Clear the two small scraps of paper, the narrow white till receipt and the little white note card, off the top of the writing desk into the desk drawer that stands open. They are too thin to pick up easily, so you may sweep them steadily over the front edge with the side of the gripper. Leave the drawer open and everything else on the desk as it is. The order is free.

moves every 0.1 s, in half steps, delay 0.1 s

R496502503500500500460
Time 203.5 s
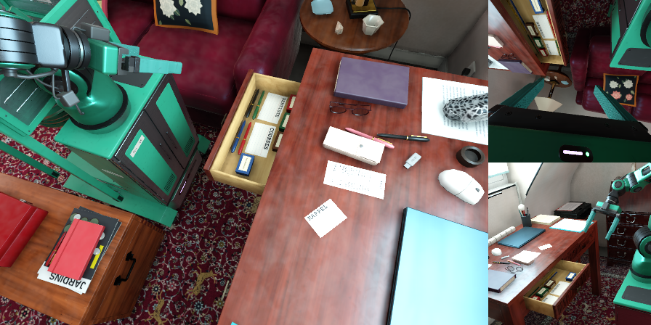C565 R439608371546568557417510554128e322515366

R507504493493498497460
R524510477482496493460
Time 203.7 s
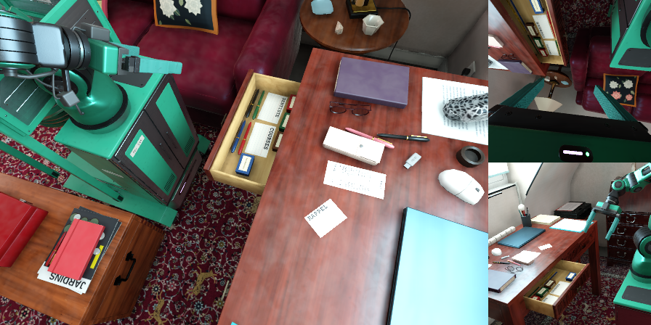C565 R439609370546569556416512554120e322514366

R545520459474494491460
R565528443468494490460
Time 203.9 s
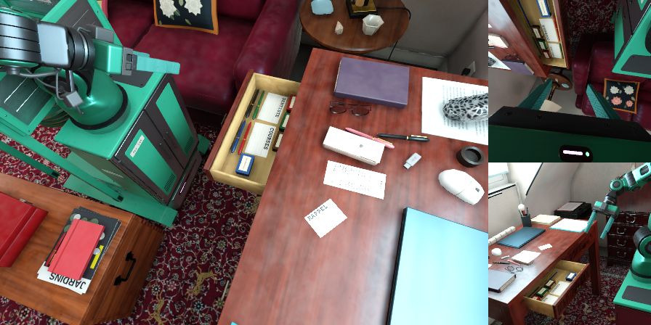C565 R444610366547573550416519550088e327512366

R575532433466492490460
R580532428463492489460
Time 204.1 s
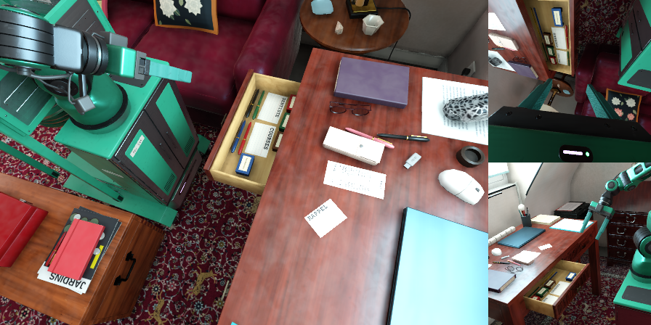C565 R452614359548577543415528545073e337508367

R580532428464492491460
R580532428462492493479
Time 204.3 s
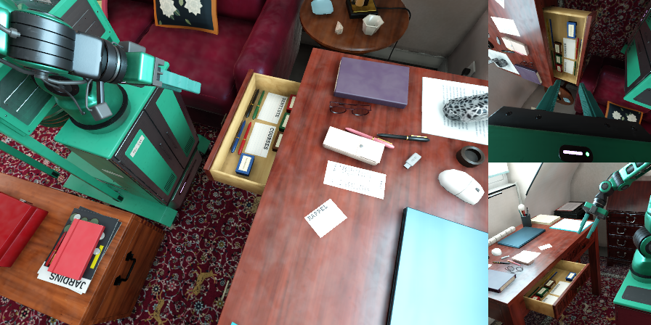C565 R461617351549580534415536538033e349505367

R582532426460490493500
R580532428462490493500
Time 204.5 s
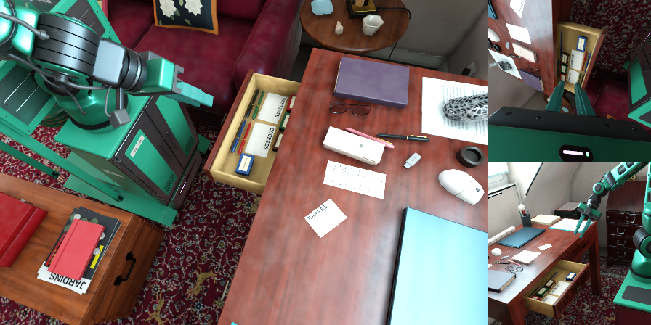C565 R470621343549583525414543528026e362503369

R578532428462490495500
R578530428463490497500
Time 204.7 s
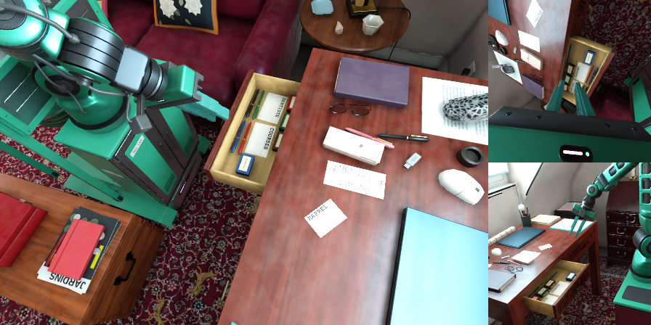C565 R476623337550585518414546522026e368503371

R578530428461490499500e662518537
R580530428461490499500
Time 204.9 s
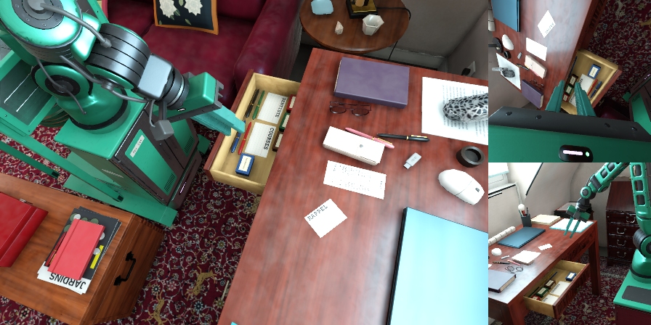C565 R485627330550586509413549512026e381503373

R582530426462488501500
R577528424462490503500
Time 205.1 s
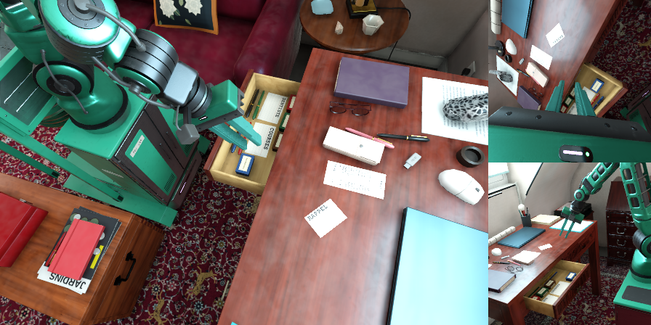C565 R494630322549587499413549501026e394505377

R580530426462488503500
R580528428462488505500
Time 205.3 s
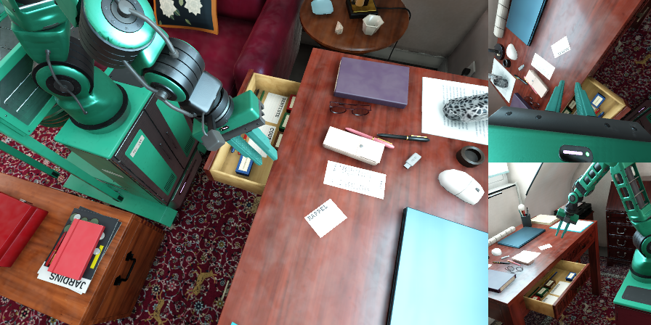C565 R502633314548587489412547490026e407508379

R577530424463490507500e637568523
R580528426463490507500e635576524
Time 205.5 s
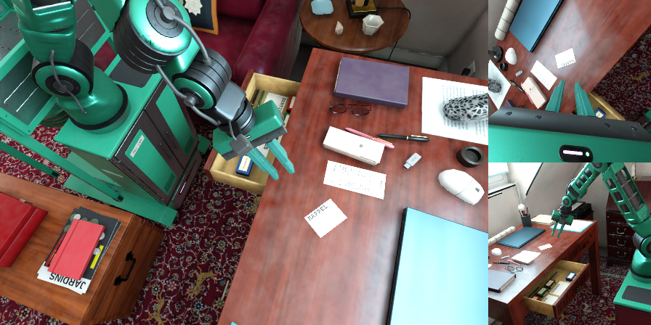C565 R511636306546586480412543480026e418513381

R580528426463490509500
R578526426463490509500
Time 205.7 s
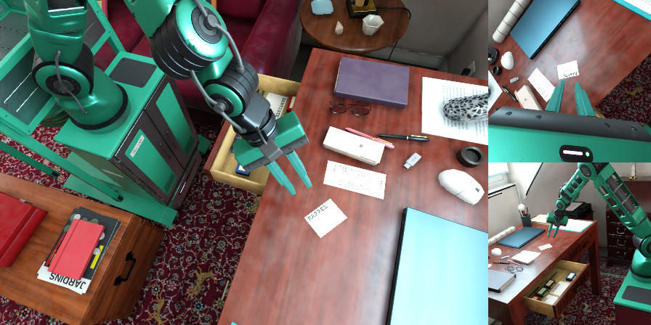C565 R522640296544584468411534469026e435523385

R572528429463490511500
R567528435464490513500
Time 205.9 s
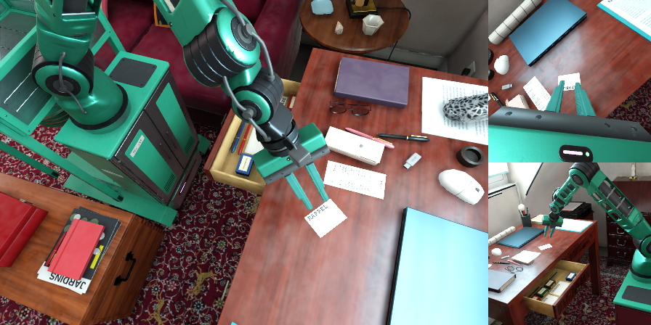C565 R530643289541581459411526462026e445530386

R553534447464490515500e597598520
R539544458464492515500e591604530
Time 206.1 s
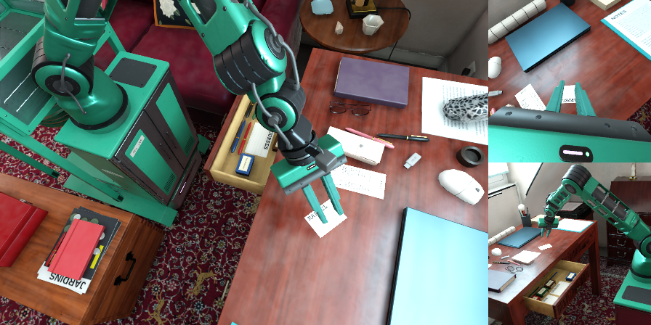C565 R535645284539579453412518457026e449534387

R527546471470494514500e576596526
R518542476478496510500
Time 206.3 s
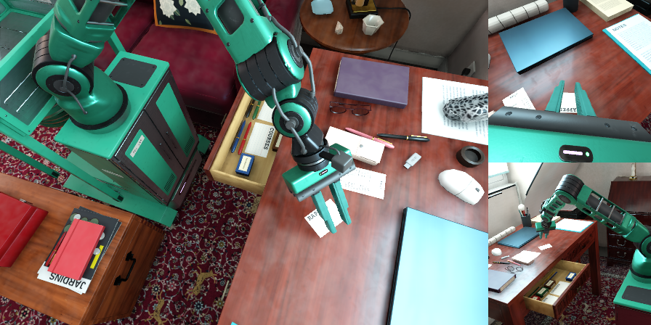C565 R539650280536575445412507453026e457543391

R510528486485496505500
R503512495
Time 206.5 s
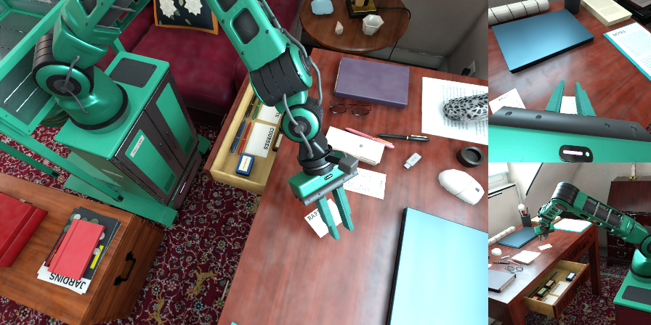C565 R541655277535572440413500451026e464551394

R498502500498500500500
hold
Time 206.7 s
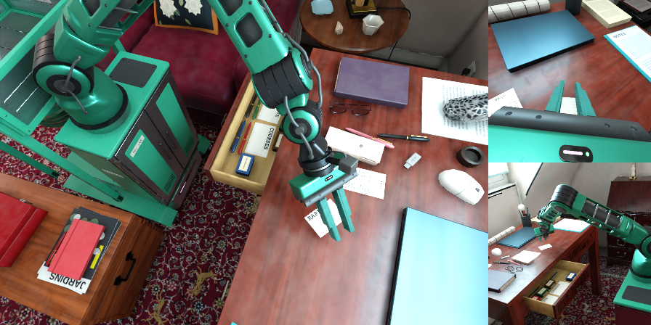C565 R541655277534571439413500450026e464552394

hold
R498502500
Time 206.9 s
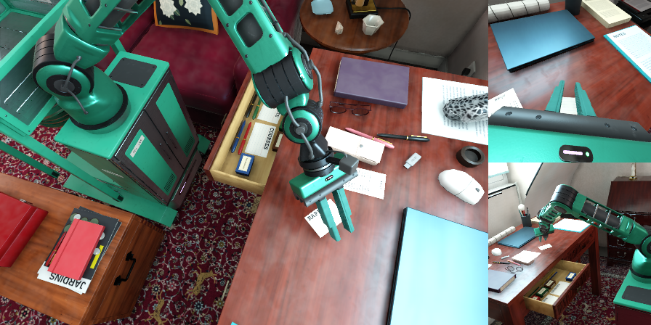C565 R541655277534572439413500451026e464552394

R498506500
R498508500
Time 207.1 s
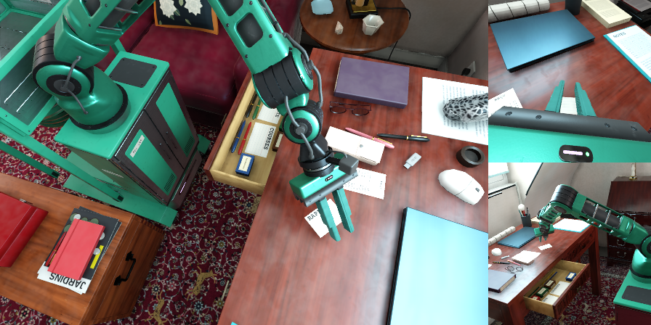C565 R541656277534572439413500451026e464552394

R498510500
R498510502
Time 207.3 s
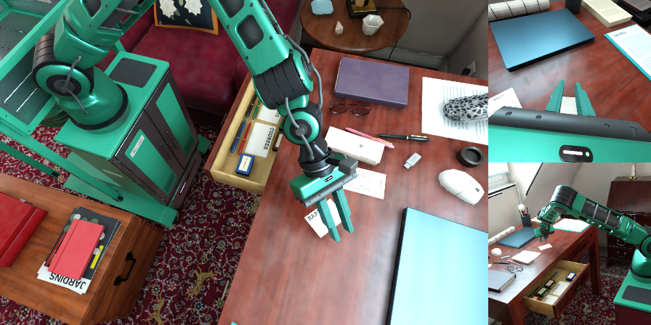C565 R541657277534572439413500451026e465553394

R498510502
R498508502
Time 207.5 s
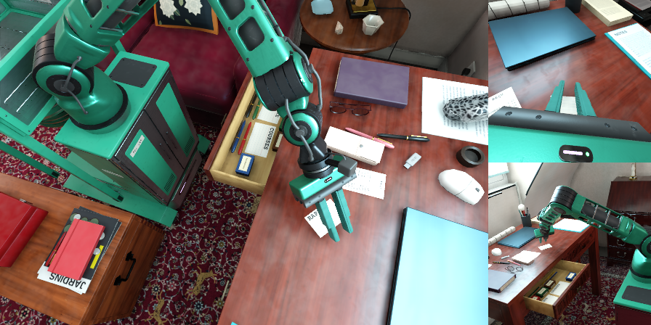C565 R541658278534572439413500451026e465554394

R498510500
R498508500
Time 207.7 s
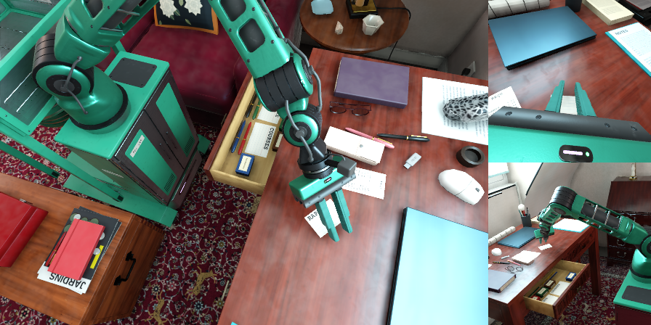C565 R541659278534572439413500451026e465554394

R498510502
R498508502
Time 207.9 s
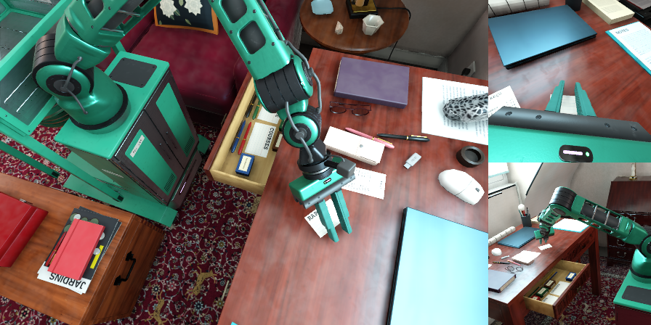C565 R541660278534572439413500451026e466554394

R498510500
R498508500
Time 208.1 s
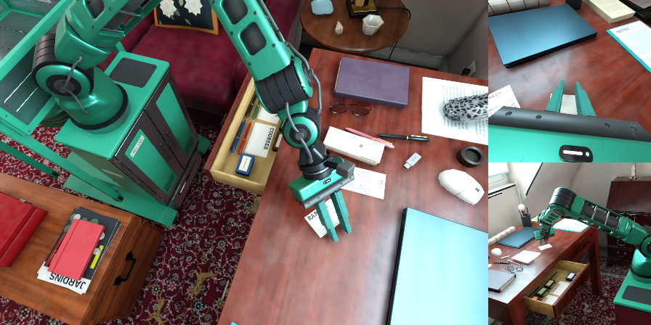C565 R541661278534572439413500451026e466555394

R498508502
R498508502
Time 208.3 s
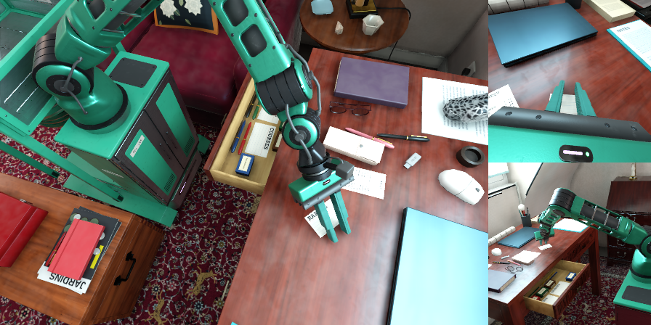C565 R541662278534572439413500451026e467556394

R498510500
R498500500
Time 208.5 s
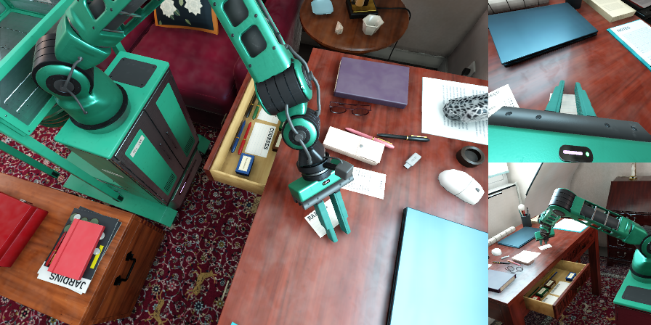C565 R541662278535571439413500451026e467556394

hold
hold
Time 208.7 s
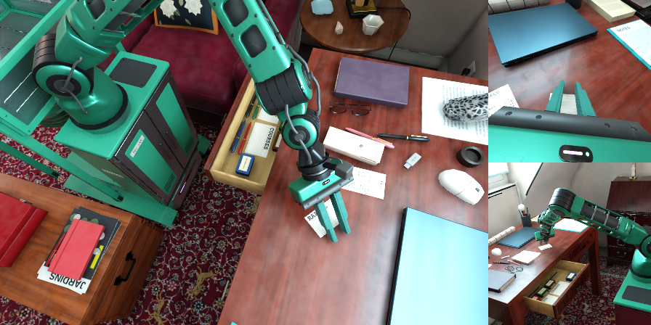C565 R541662278534571439413500451026e466556394

hold
hold
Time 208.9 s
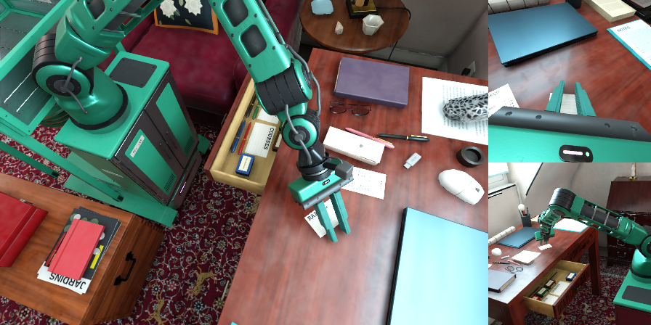C565 R541662278534572439413500451026e466556394

hold
R498502500
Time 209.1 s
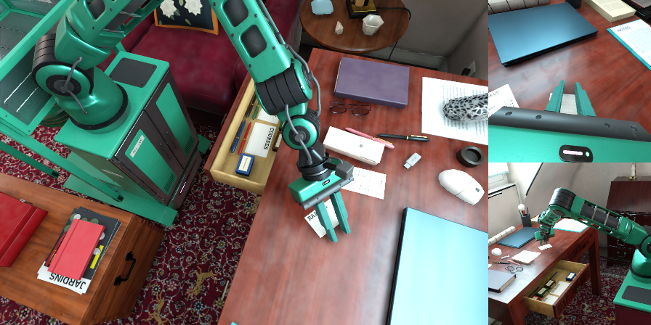C565 R541662278534572439413500451026e466556394

R498504500
hold
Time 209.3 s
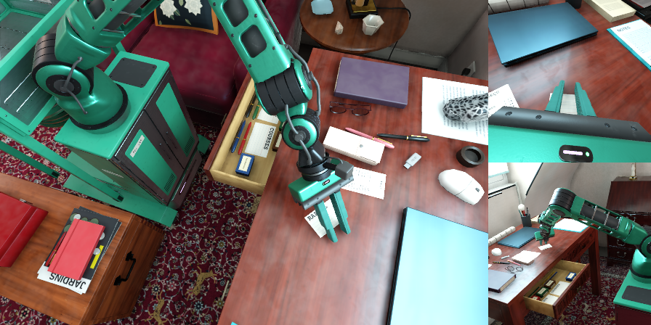C565 R541662278534571439413500451026e467556394

hold
R494506511
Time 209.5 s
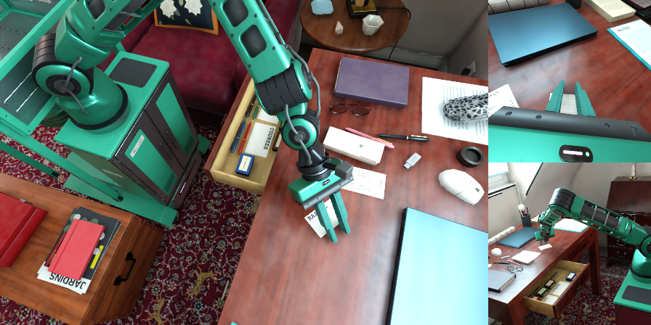C565 R541662278535571439413500451026e466556394

R486506523
R477506541502500502500
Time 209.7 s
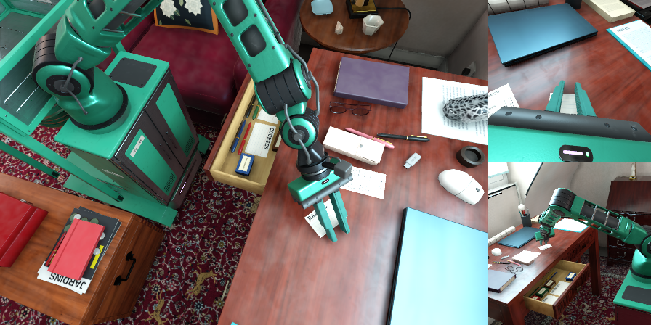C565 R540662279535571439413500451026e466555396

R469506553
R465506562505500503500
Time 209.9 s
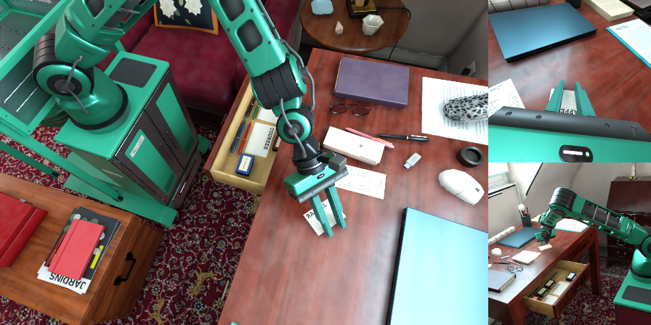C565 R538662284535571439413500451026e464553399

R463506564505500503500
R464506566505500503500e487494531
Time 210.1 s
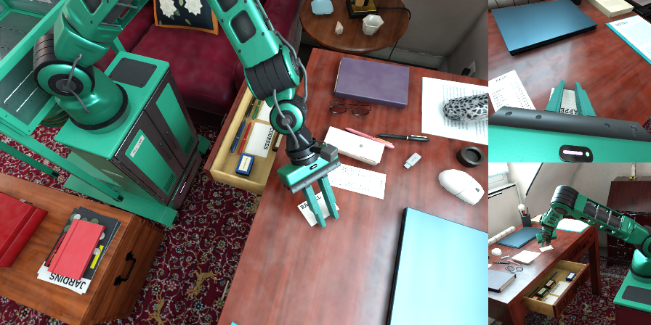C565 R535662288534572439413500450026e463552401

R463506564e488498535
R464506566505500503500e485494531
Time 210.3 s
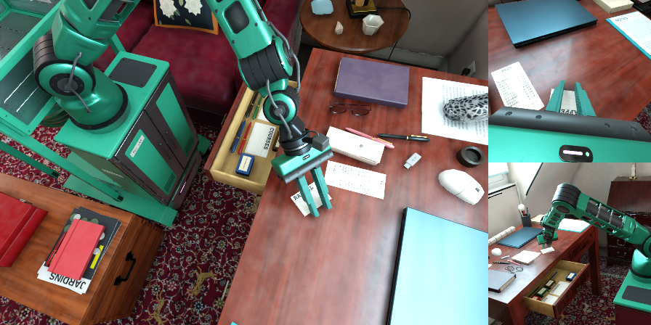C565 R532662295534572440413500450026e460549405

R463506564e486496533
R462506566502502502500e484496534
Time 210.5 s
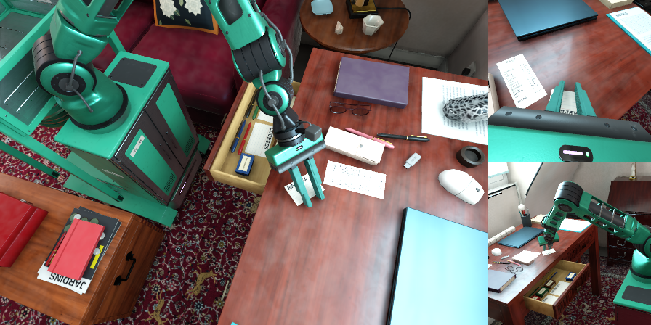C565 R527662302534574441413500450026e455546410

R464506566502502502500e484496532
R463506564502500502500e484498532
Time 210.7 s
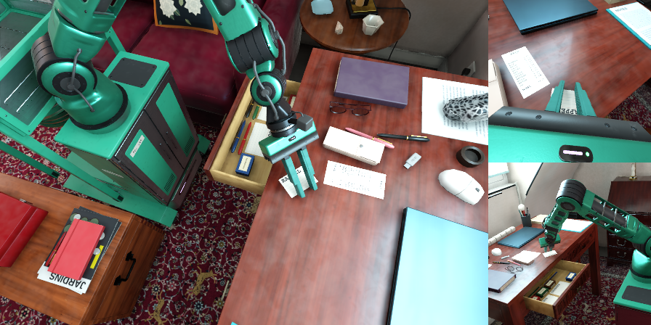C565 R525662307533574441413500451026e453544412

R461506564
R463506562
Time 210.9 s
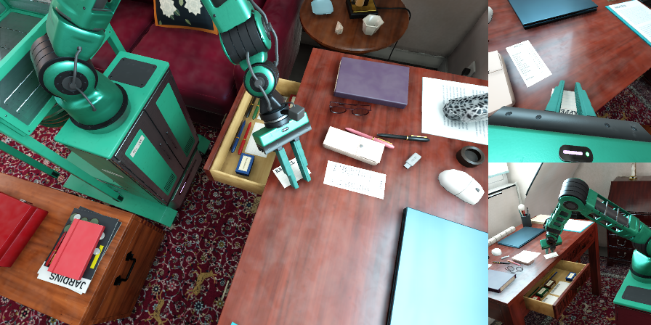C565 R520662315533574442413500450026e448541418

R463506562
R463506562505502503500
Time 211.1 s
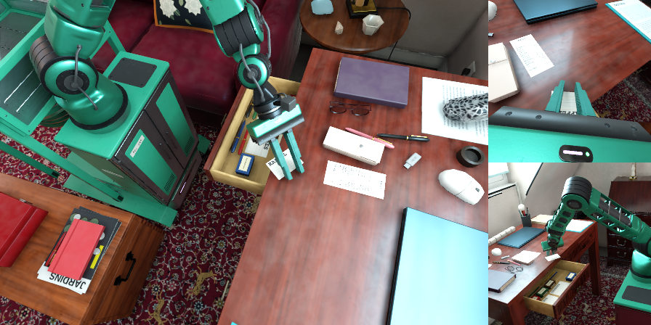C565 R517662320534573441413500450026e444540423

R462504566
R462502566e478496526
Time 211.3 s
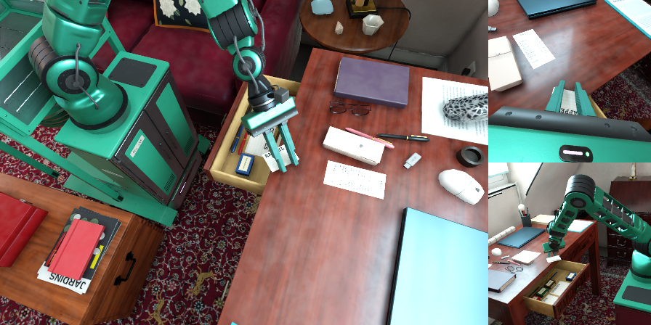C565 R513662327532575442413500451026e440537425

R463500564e477498529
R464500560e479500530
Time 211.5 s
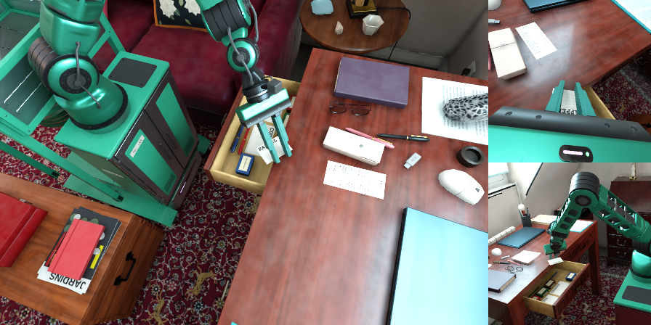C565 R511662332532575443413500451026e437536426

R466500557e478498524
R470500548e485500519
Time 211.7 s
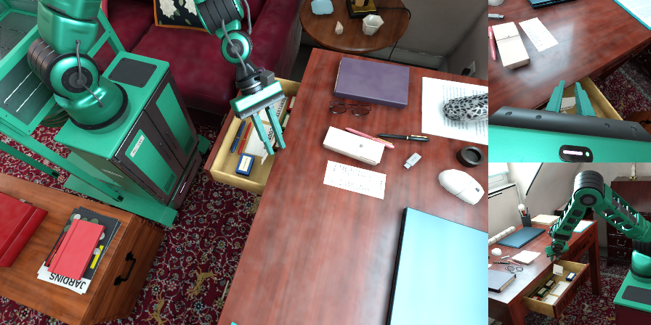C565 R507662338532575443413500451026e433535430

R475500541e491504516
R486500523e503508507
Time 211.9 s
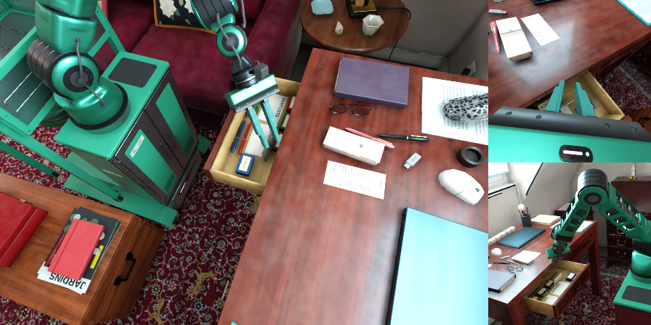C565 R504662344532575443413500451026e428534434

R494500509e514510501
hold
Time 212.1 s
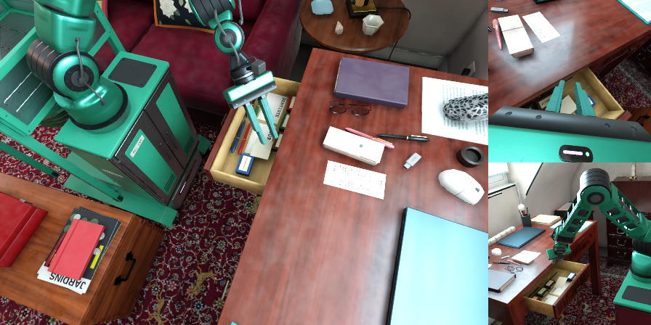C565 R503662345532575443413500451026e427533434

hold
hold
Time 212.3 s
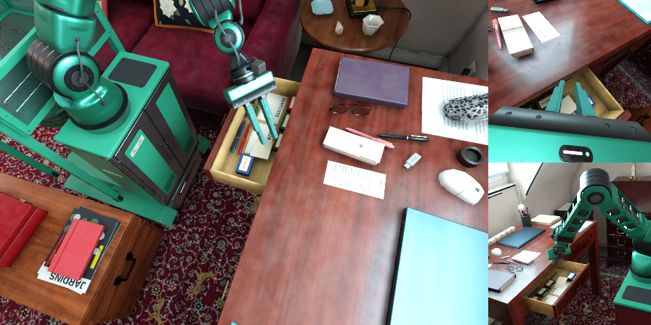C565 R503662345532575443413500451026e427533434

hold
R496500501
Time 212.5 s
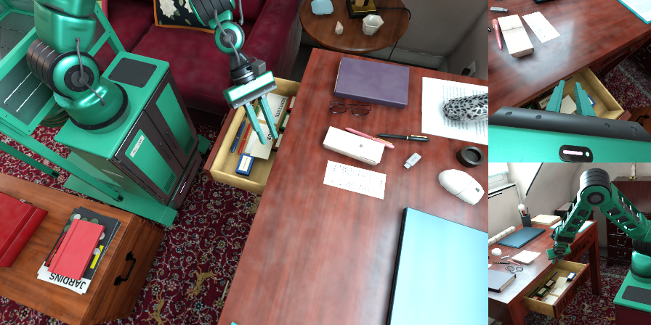C565 R503662345532575443413500451026e427533434

hold
R496500503
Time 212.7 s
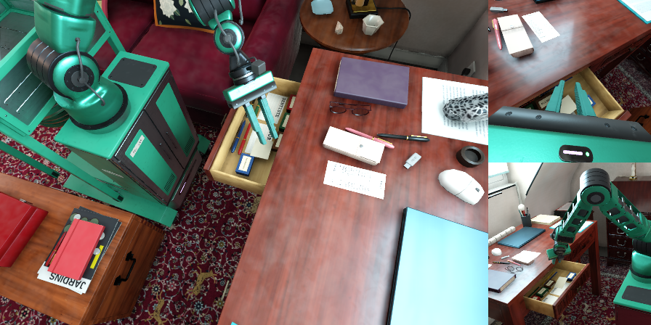C565 R503662345532575443413500451026e427533434

hold
hold
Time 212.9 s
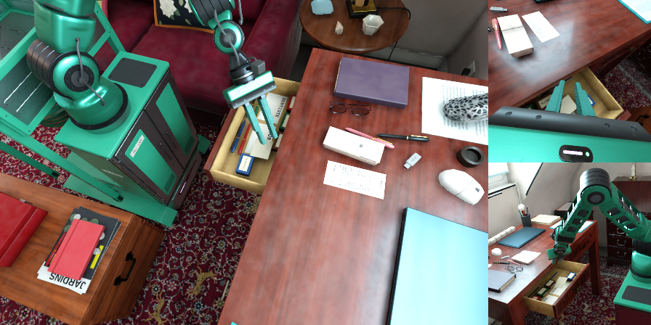C565 R503662345532575443413500451026e427533434

R498480502500494500500
R500460502500488500500
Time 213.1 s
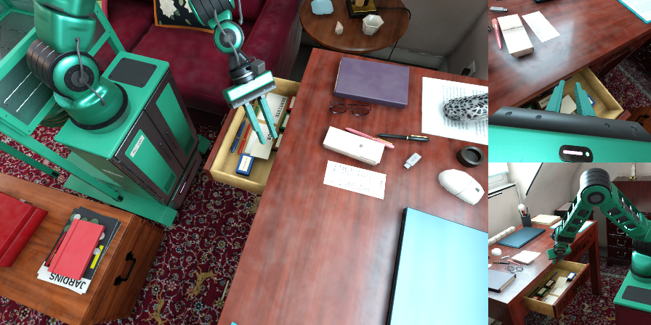C565 R503662345532575443413500451026e427533434

R506448499502484498500
R517452495502484498500
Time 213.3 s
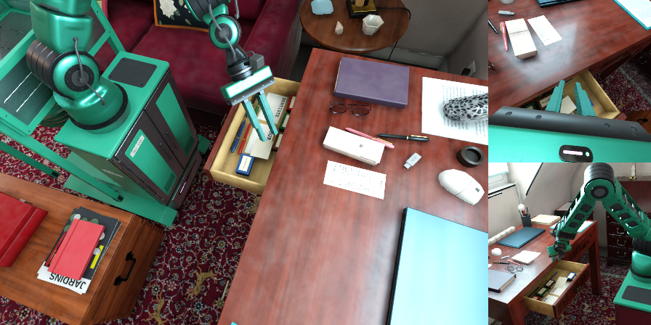C565 R504655345536576446417500445026e421527429

R536464483500482498500
R556482471500482500500e549516477
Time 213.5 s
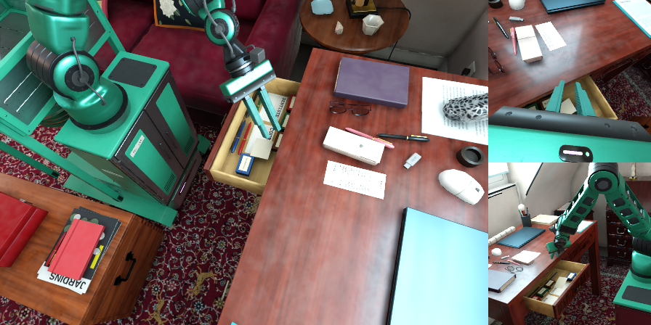C565 R507651344540575448421501439026e420524425

R576494459500482498500e575532476
R587500453500482498500e587540467
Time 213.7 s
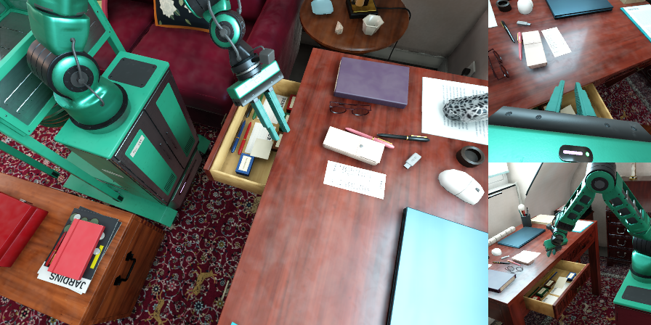C565 R515650339544575451425501434026e425526423

R590502451500482498500e590542461
R593500452500482498500
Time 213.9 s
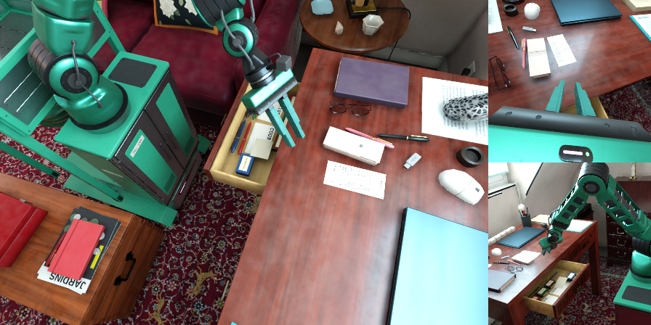C565 R525651334547575454429501429026e432529419

R592498450499482496500
R592500450499480496500
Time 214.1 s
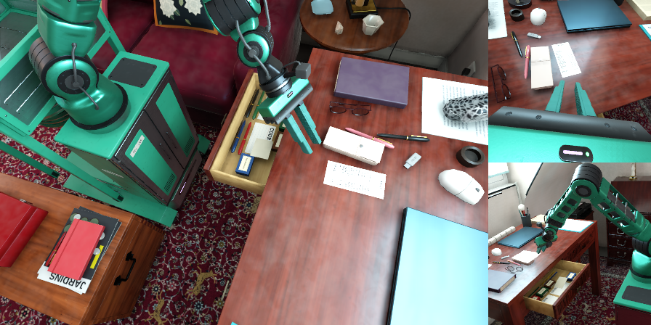C565 R535650329550575456434501425026e439532415

R593502452497480496500e583554446
R593500452497482496500e581558446
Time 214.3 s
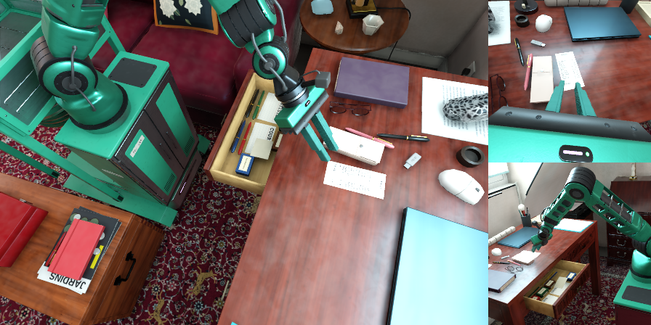C565 R545650323554574459439501421026e446536410

R593500452499482496500e578560441
R588498451499482496500
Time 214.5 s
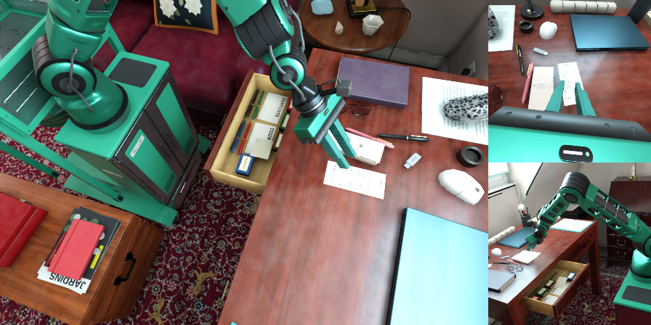C565 R556650318557573462444500417026e452540404

R587500455499482494500
R582504458497482494500
